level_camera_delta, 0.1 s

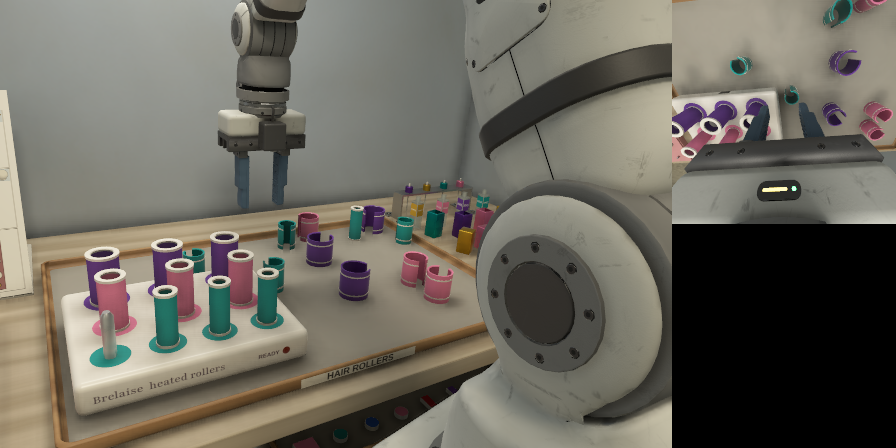R -93 226 696, -1 100 1, 87 0 50, 42. Camera 376, 2 35 94, 100 -7 0

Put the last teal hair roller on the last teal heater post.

R531509544501500500500
